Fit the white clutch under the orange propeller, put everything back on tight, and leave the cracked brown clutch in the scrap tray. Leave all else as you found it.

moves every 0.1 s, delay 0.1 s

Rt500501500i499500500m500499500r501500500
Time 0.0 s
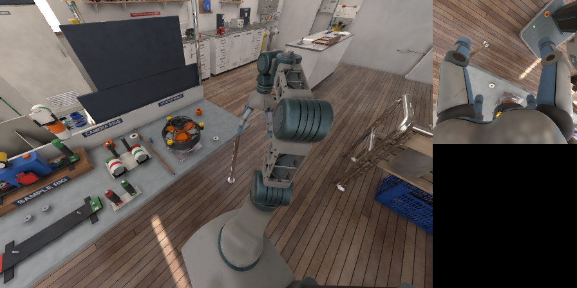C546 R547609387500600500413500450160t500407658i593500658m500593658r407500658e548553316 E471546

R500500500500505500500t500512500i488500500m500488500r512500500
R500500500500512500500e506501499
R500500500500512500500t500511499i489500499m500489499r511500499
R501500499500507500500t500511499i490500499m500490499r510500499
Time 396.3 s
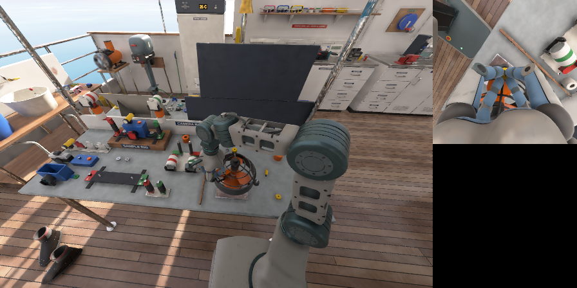C545 R496642340500600500528500596013t500484657i515500657m500517657r484500658e552556300 E509545

R500504499500562500500
R500504499500562500500i503500501
R500504499499562500500i503500501m500499500
R500503499499558500500
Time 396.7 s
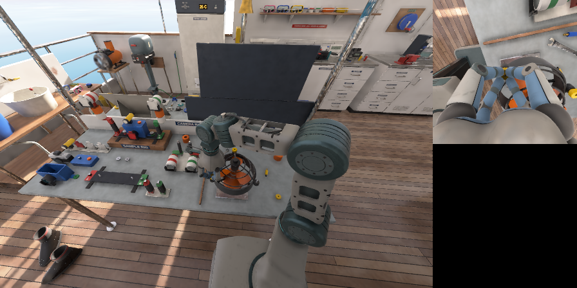C545 R496642340500600501592500538013t500484657i515500657m500517657r484500657e552556300 E509545

R500498499500537500500t500499500
R500494499500511500500m500499500r500500501
R500494500500479500500
R500497500500453500500i499500500
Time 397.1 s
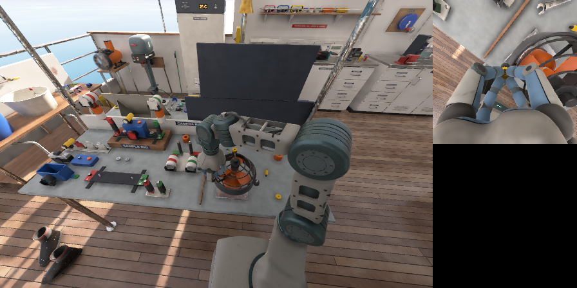C545 R496641340500600500599500487013t500483657i517500658m500516657r484500657e552555299 E509545

R500499500500441500500t500501500
R500500500500439500500
R500500500500439500500
R500500500500439500500
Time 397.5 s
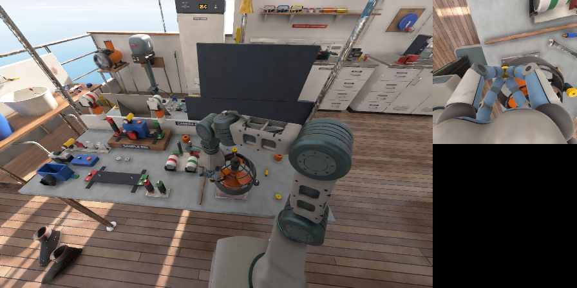C545 R496640340500600500581500559013t500484657i517500658m500516657r484500658e552555299 E509545

R500500500500439500500
R500500500500439500500
R500500500500439499500
R500500500500439499500
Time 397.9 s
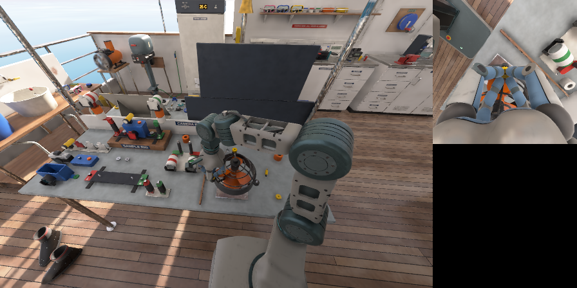C545 R496640340499600500504500600012t500484657i517500658m500516657r484500658e552555299 E509545

R500500500500439500500e501504501
R500500500500439500500
R501500500500439500500
R499501500500439500500
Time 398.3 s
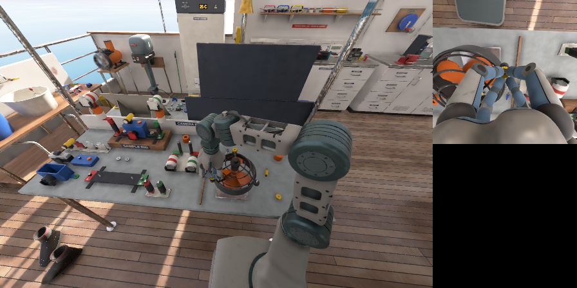C545 R496640340500600500425500566012t500484657i517500658m500516657r484500658e552556299 E509545

R500501500500439500500
R501499500500439500500
R500499500500439500500
R499500500500439500500
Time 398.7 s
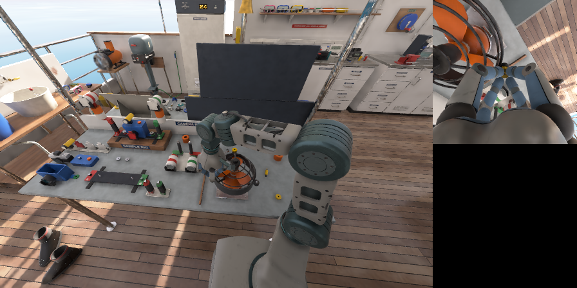C545 R496640340500600500401500483012t500484657i517500658m500516657r484500658e552556300 E509545

R500500500501439500500
R500500500501439500500
R500500500500439500500
R500500500500440500500
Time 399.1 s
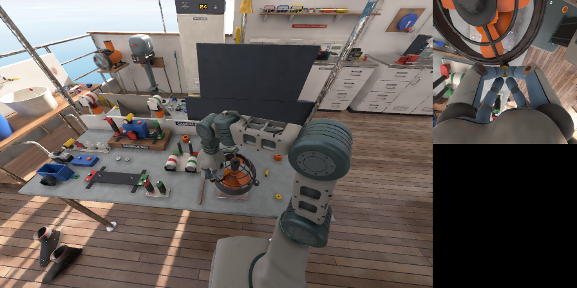C545 R496640340500600500452500412012t500484657i517500658m500516657r484500658e552556299 E509545

R500500500500439500500
R500500499501443500500
R500500500500464500500
R500500500500486500500
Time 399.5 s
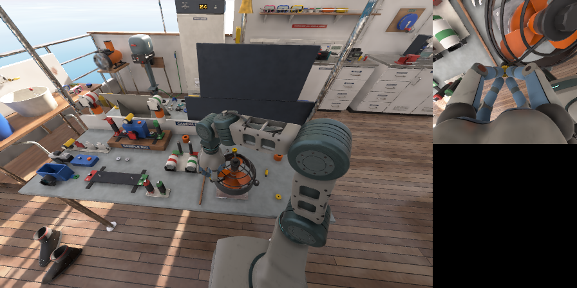C545 R496640340500600500536500407012t500484657i517500658m500516657r484500658e552556299 E509545

hold
hold
R501505500
R501510500500505500500
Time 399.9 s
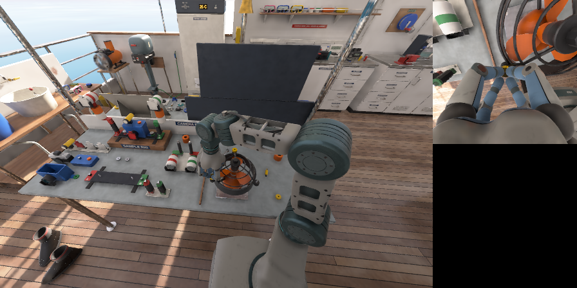C545 R496640340500600500547500412012t500484657i517500658m500516657r484500658e552556300 E509545

R500508500500526500500
R500505500500547500500e500504501
R500505500500559500500
R500505499500562500500i499500500
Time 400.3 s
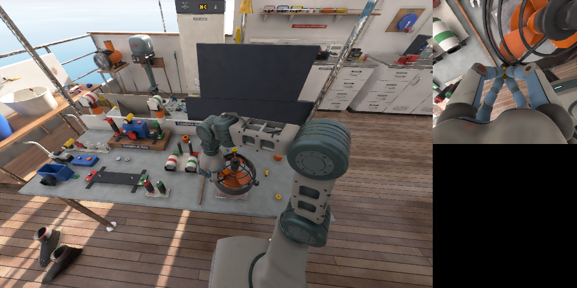C545 R496642340500600500514500401012t500485657i516500657m500516657r484500658e552556300 E509545

R500505500499562500500t500499500m500501500
R500505500499561500500
R500505499499561500500t500499501r499500500
R500504499499562500500m500501501
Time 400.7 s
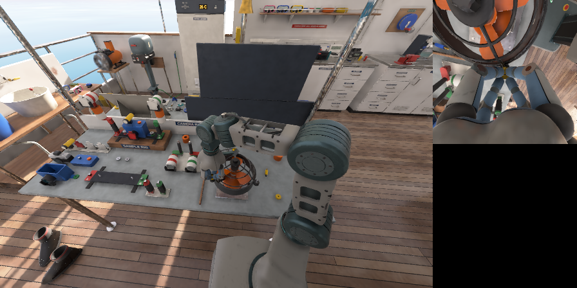C545 R496642340500600501432500427012t500484657i516500657m500516657r484500658e552556300 E509545

R500504499500562500500
R500505499500562500500
R500505499499561500500
R500505499499561500500i500500501m500499500
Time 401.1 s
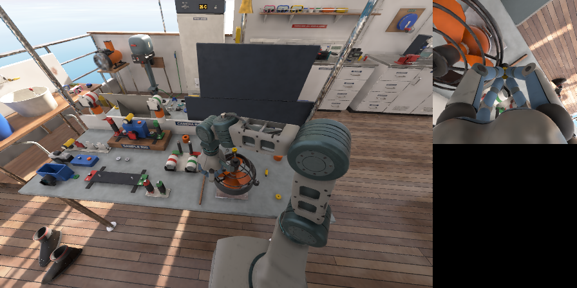C545 R496642340500600501400500508013t500485657i516500657m500516658r483500658e552556300 E509545

R500505499499562500500t500498501
R500505499500562500500r501500500
R500505499500561500500r501500499e501503500
R500505499500561500500i501500500
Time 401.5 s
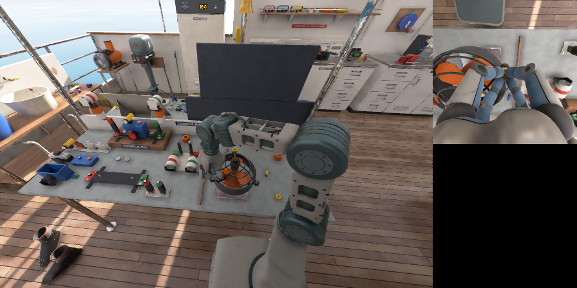C545 R496642340500600500443500582012t500485657i515500657m500516658r483500658e551556300 E509545

R500505499500562500500
R500505499500562500500m500499499
R500505499500562500500t500497501i502500501
R500505499500561500500
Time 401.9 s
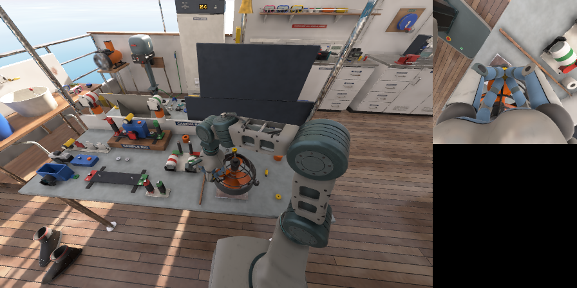C545 R496642340500600500529499596012t500485657i515500657m500516658r484500657e552556300 E509545

R500504499499561500500t500497502
R500504499500562500500t500496502r500500501
R500504499500562500500
R500504499500558500500i502500501
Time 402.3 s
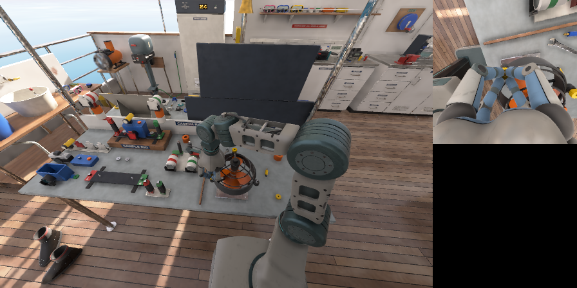C545 R496642340500600500593500538012t500485657i516500657m500516657r484500657e552556300 E509545

R500499499499537500500
R500495500499510500500
R500494500500478500500t500501500
R500497500500453500500t500502499i499500500
